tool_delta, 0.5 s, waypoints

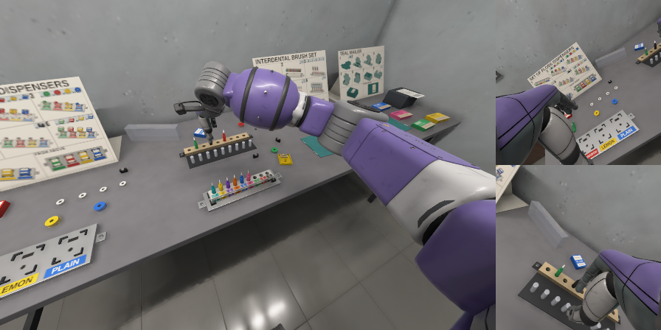R -133 320 462, -2 100 2, -43 -2 90, 14, tips 15 27 124, 15 68 125, 6 43 72, -10 40 66. L -439 118 6, 0 100 0, 43 0 -90, 96, tips 15 12 123, 21 -106 124, 4 -106 125, -13 -107 122. Base. Head -25 45. Camera 441, 0 70 71, 100 0 0

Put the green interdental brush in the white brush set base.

R539590548502499500501t500500500i500500500m500500501r500500500 L500500500500500500500 B500500500 E500500
